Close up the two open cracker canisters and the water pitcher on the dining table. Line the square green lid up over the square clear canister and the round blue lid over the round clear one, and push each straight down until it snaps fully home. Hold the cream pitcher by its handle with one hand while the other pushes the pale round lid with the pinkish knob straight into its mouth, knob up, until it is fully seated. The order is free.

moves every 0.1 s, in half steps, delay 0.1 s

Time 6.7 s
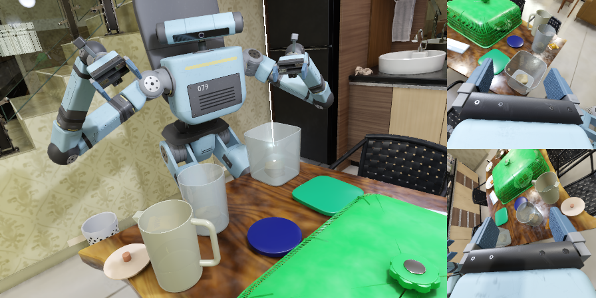C523 R430530444558546433419538456094e343587490 L556552514465533412407502537094e619604612

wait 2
R501498496500502497500
R504494490497504494500
R509488484495508490500
R512484478494510486500
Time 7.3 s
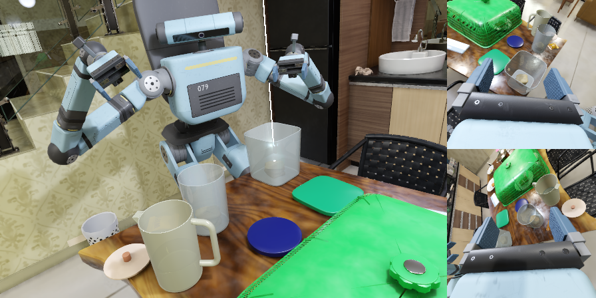C523 R431528442558542430419541458094e344587490 L556552514465533412407502537094e619604612

R515480475492512482500e510500490
R516474471491514478500e512500487
R519468468488514475500e514498485
R523462467485514472500e511496485
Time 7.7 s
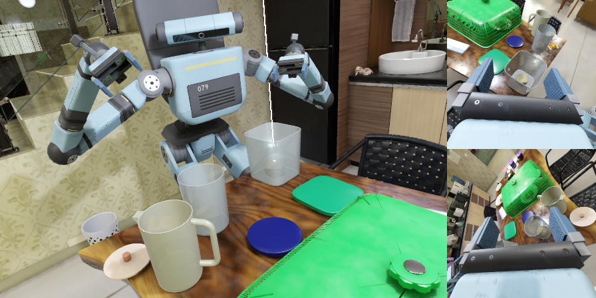C523 R435523436556528422423551463094e346586487 L556552514465533412407502537094e619604611

R526458467483512468500e515494484
R529452469480510465500e516494482
R532448475476508464500e518494481
R535444480472504463500e518492481
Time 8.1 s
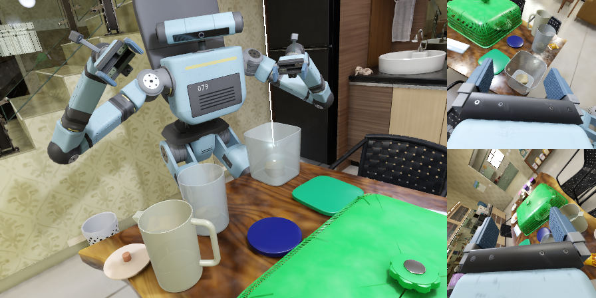C523 R441512429553502415434564460094e349584483 L556552514465533412407502537094e619604612

R541442489469498463500e519490479
R548442498468492464500e520488478
R554442509466486466500e522486477
R563446523465478470500e522484477
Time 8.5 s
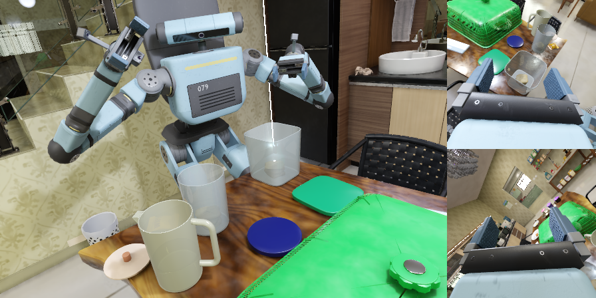C523 R451499428553467422455567441094e353581478 L556552514465533412407502537094e619604611

R571454536465470476500e522482477
R580464547464464483500e522480477
R588478558464458491500e522476477
R594494569466454501500e525474476
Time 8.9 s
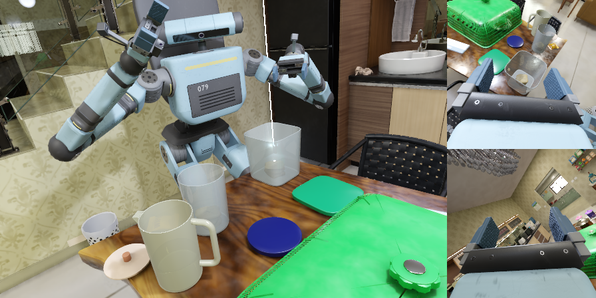C523 R469491438564442450482552417094e359576473 L556552514465533412407502537094e619604611

R597512571471452511500e522472477
R599534573474452522500e523470478
R597556571477454533500e522468479
R593576565482458543500e518462481
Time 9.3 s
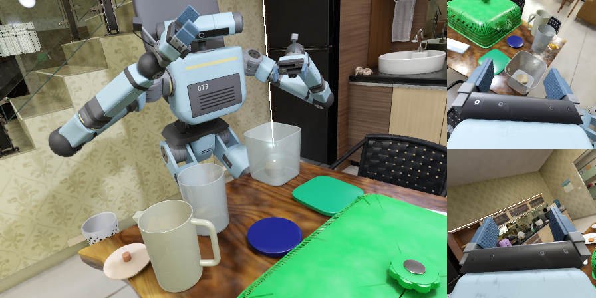C523 R491498454584447488508534406094e364570467 L556552514465533412407502537094e619604611

R584596554485464551500e515462484
R575608540487472559500e518462484
R565618525492482564500e518460484
R551624509495492567500e516458485
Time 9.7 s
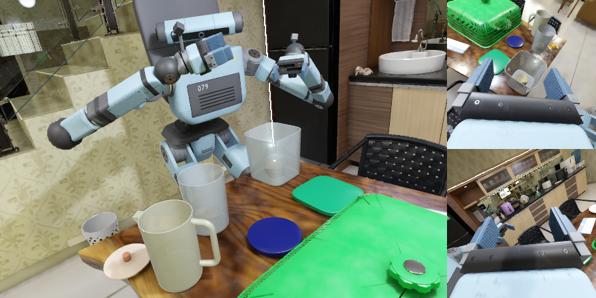C523 R508521463599487511514531406094e368562464 L556552514465533412407502537094e619604612

R539620493495500567500e519456485
R526612481498508564500
R514600470496518560500
R503586459495524553500e521458489
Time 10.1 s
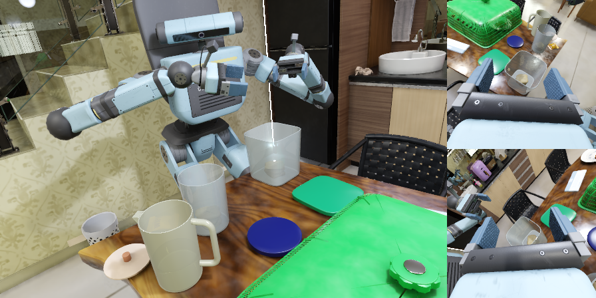C523 R514546459594534505494531405094e373553461 L556552514465533412407502537094e619604612

R497570453495528547500e519456491 Le500502500
R490558449494530541500e517456494
R484546447491532536500e515460495
R483534448490532529500e515468495
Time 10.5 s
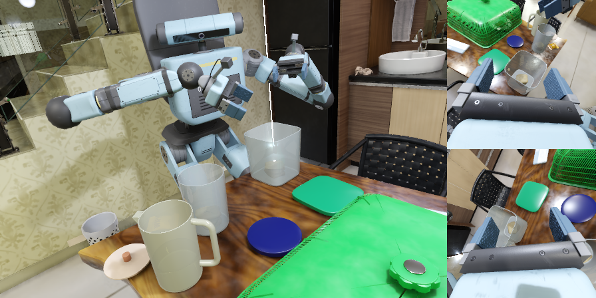C523 R512560448577561483464520409094e377544459 L556552514465533412407502537094e619604611

R480524451490530523500e513466498
R479518455489528520500e508468500
R480510460491526516500e508474500
R483506468492522512500e508478500
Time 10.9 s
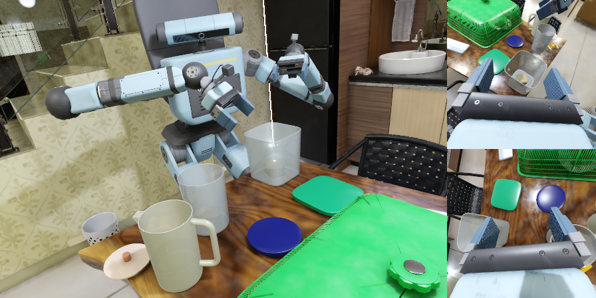C523 R507564438561570463443506418094e379537459 L556552514465533412407502537094e619604611

R485504475492516509500e506486500
R489502482495512506500e503490500
R494500489497508503500
hold
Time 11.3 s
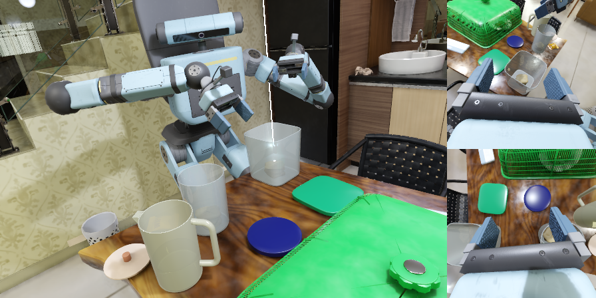C523 R505564434554571454435500424094e380535459 L556552514465533412407502537094e619604611

hold
R504506498 L504508493503496500500
R511514497501502501500 L511518483504494501500
R524524492501504501500 L517530467507488501500
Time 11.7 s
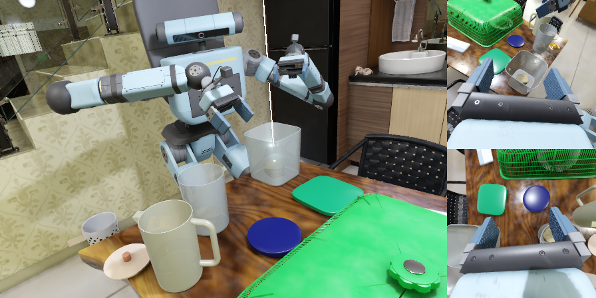C523 R506566433553571454434500425094e381535458 L557553512467534412406501535094e619605611

R535530492501504501500 L527542454510482501500
R543538489501506501500 L535552439514478502500
R549542485503508503460 L540560428517474502460
R553542484503508503460 L543560425517472502460
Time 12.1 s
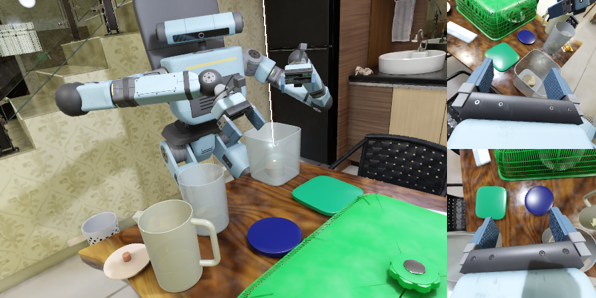C523 R515573431550573453431500428093e392537455 L564564499481543411402497520094e615607606

R555542485501506501460e563504488 L543560425517472502460
R553542487501506501460e562508489 L543560425517472502460
R550544487503508503460e561516491 L543562428517472502460
R548550487503508503468e559522492 L541564429517472502460
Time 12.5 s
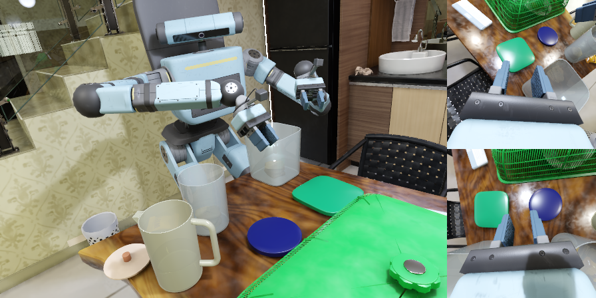C523 R527583427546574451427500432013e406540452 L574578483498554416400494498021e610609597

R548554487501508501500e559522495 L540566431517470502479
R546558488501508501500e559520498 L537570434516470501500
R542562490503508503500 L536574438517472502500
R538566489503508503500 L536576441517472502500
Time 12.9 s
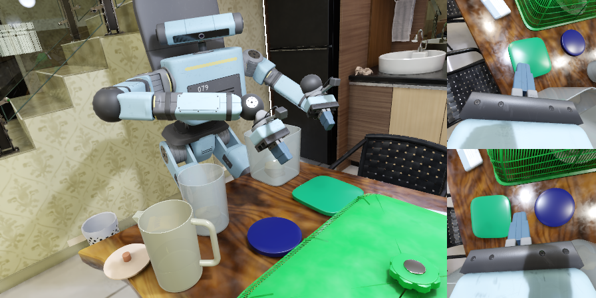C523 R537596424541576450423500436000e419545452 L582594468515564425403494476000e604610587

R535570489503508503500 L533578444517472502500e479480461
R531576490503508503500 L529584448517472502500e499458463
R528576493503510503500 L529584454516472501500e509446461
R521572495501508501500 L524578462514476502500e507450463
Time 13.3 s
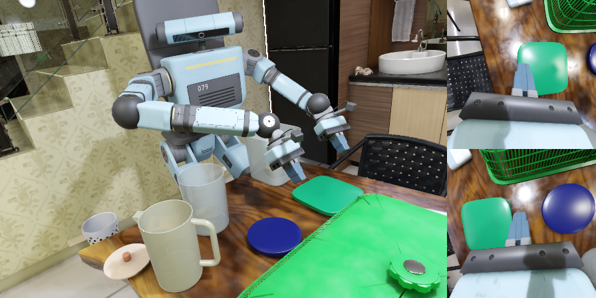C523 R544613422536578449419500442000e430553452 L589612456528574439410497456000e602603578

R517560494501506501500 L519562471511480502500e503454465
R511544497501504501500 L513544480510486501500e498468473
R506526500500504500500 L508528488506490500500e495482482
R501512501500502500500 L504514496e498492493
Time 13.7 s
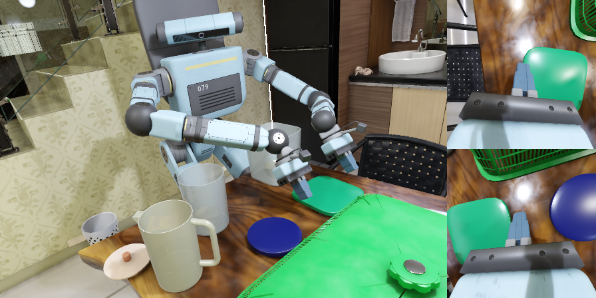C523 R547623421534579449417500445000e435558454 L592623451535578448416500445000e602596572

hold
R500500500
hold
hold
R503504503500498500500 L500504506
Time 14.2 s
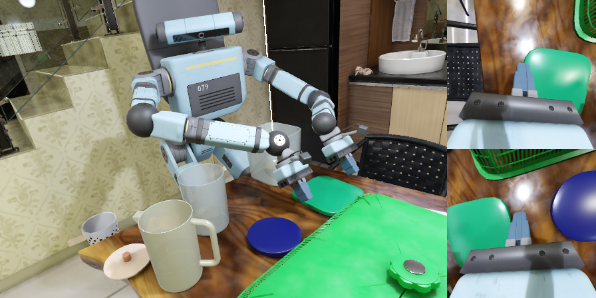C523 R547623422534579449417500445000e435559454 L592623451535578448417500445000e602595572

R504510507 L501510514497498500500e513496512
R506520511500496500500 L502520518496496499500e520490513
R506528511500496500500 L503526517496496496500e515500514
R505532510 L499532510497498497500e502512510
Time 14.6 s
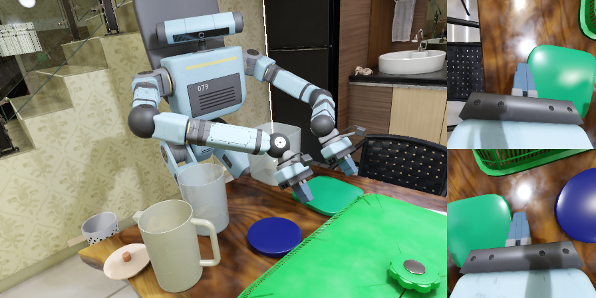C523 R548627424535579450418500443000e437561454 L592627454537576447418500443000e605595575

R504530507500498500500 L499532504499498499500
R506524505 L497524500
R506518505 L494516497
R509510508 L491510495e496498493
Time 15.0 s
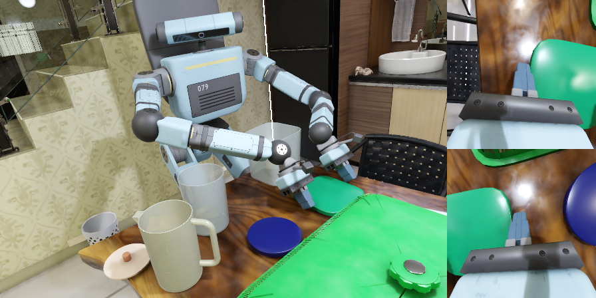C523 R549633425535579450418500442000e438564455 L591632455538575446418500442000e603597575

R510504507 L490504493e498490490
R510500507 L490500493e500486489
R509498505 L490498493e502482489
R509492508 L490492496
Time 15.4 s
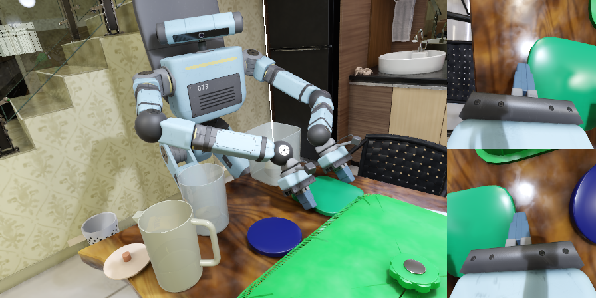C523 R551633426535579450418499442000e440564455 L590633454539575447419501442000e604594573

R507484510 L489484498499500501500
R506464514501498499500 L487464502
R503446517 L485446505
R504430520 L483428509499500501500
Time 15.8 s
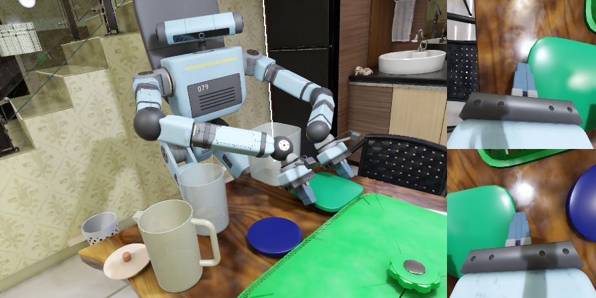C523 R550627427534579449418499442000e439561454 L589626455539575447419501441000e606592573

R502416521503496497500 L482416511
R502410521e481452494 L482408511497498503500
R502410521501496499500e488448495 L482408511
R502410521501496499500e489452498 L482408513e506478497
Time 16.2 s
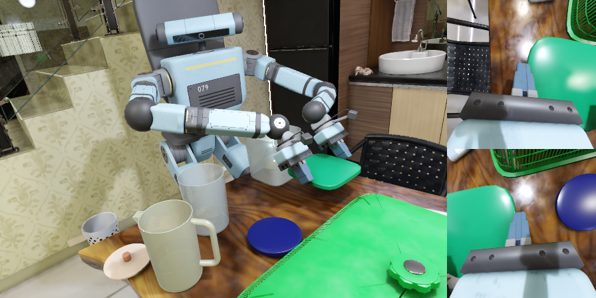C523 R549608429535579450419498441000e435551453 L588608458540575448420502440000e609585573

R502410524503496497500 L481410515497498503500e510462495
R497414530503496497500 L477416519e514452494
R490422537 L471420525e511464497
R480436547501496499500 L460434537497500503500
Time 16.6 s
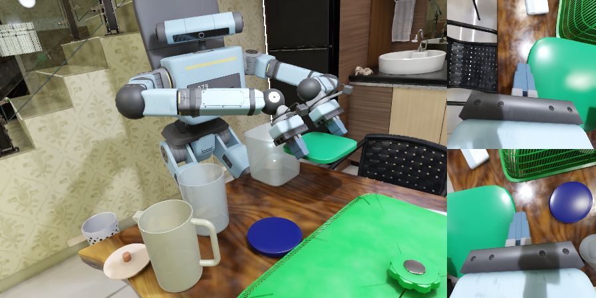C523 R546588435536579450420499440000e430542453 L584588465541575449421501438000e612577573

R471452558 L451452547497498503500
R463472566503496497500 L443470556
R457486572 L438484560e512488511
R456496577504496498500 L434494565500500503500e516470509
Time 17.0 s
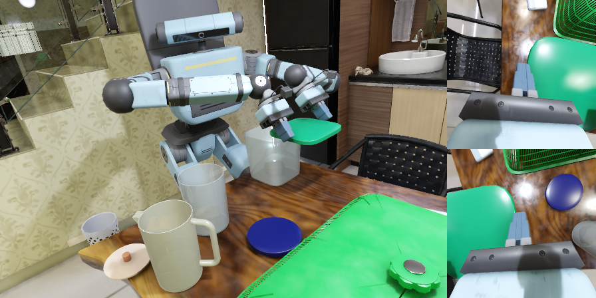C523 R537583446537579451421499438000e422538452 L575583476542575449422501437000e615574576

R455498578 L435500567500498503500e517458508
R453500580503496497500 L435500567e516454507
R453500577503496497500 L434500565497500503500e511454502
R459504571 L438504560e507454498
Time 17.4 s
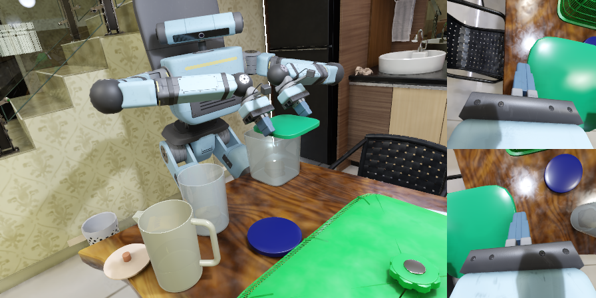C523 R526583461538579451422499437000e413537452 L563583492543575450423502436000e619564578

R466508564504496498500e483496501 L447506551497500503500e500468494
R476512549 L457510537e500472494
R486512536 L468512522497500503500e498472493
R495512523 L481510509e497486494
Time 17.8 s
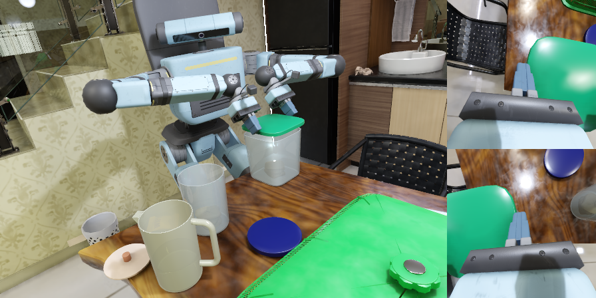C523 R518586470539579452423499436000e410537452 L555586501544575451424502435000e619557577

R503510514 L487506499e496500496
L490504496e496506496
Le500500497
hold
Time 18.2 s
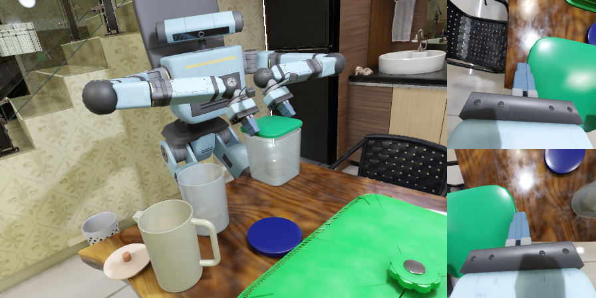C523 R518587471538579452423499436000e410538452 L555587502544575451424502435000e619557577

hold
hold
hold
hold
R509502508 L491500495
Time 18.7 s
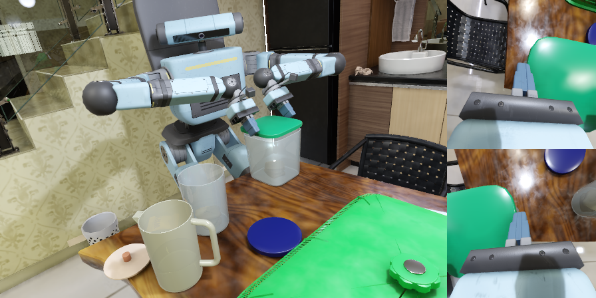C523 R518587471538579452423499436000e410538452 L555587502544575451424502435000e619556577

hold
R509504508 L493502496
R510506510 L493504496
R510508510 L493506496
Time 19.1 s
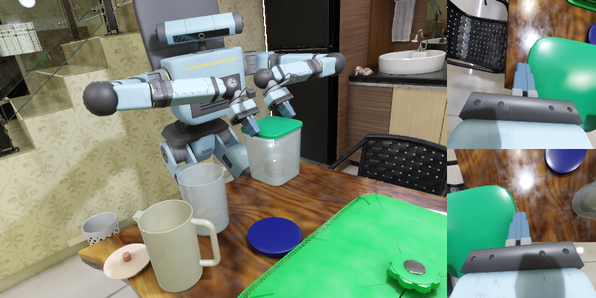C523 R519588471538579452423499436000e410539452 L555588502544575451424502435000e620557578

R509508508 L491508495
R507510510 L491510495
R507512510 L491512495
R509514508 L491512495
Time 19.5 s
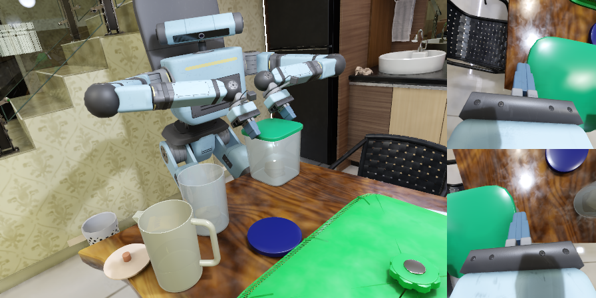C523 R519590471538579452423499436000e411540452 L555590502544575451424502435000e620558578

R507516507 L491514495
R507522507 L493522493
R509526505 L494526492
R509526505503496500500
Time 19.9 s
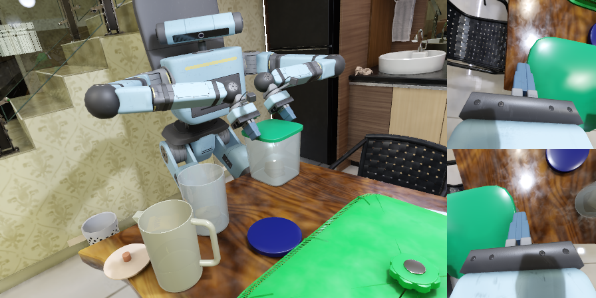C523 R519591471539578452423499436000e411541452 L556591502544574450424501435000e620559578

L493526490
hold
hold
L491522489502502504500
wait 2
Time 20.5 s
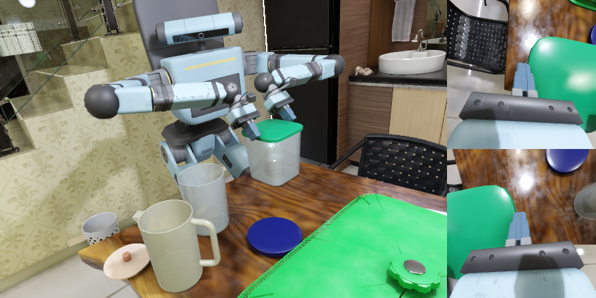C523 R519591471539578451423498436000e410541452 L556591502545574450424502435000e620559578

R512520508 L491520489
R510518510 L491516489
R510512510 L490512490
R509508508 L491508492
R506506508 L493504493
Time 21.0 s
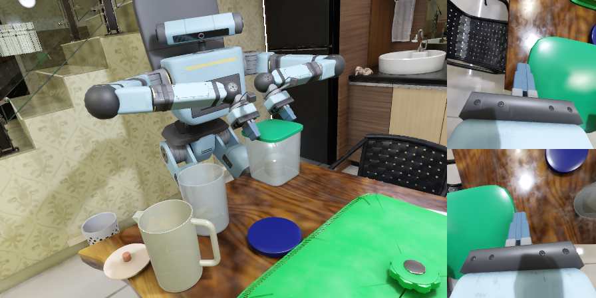C523 R519591471539579452424498436000e410541452 L556591502544575451424502435000e620559578

R502502504 L496502499
R497500500e492496500 L500500503
R491496495e483492501 L507494507
R485486486501502499500 L513484509
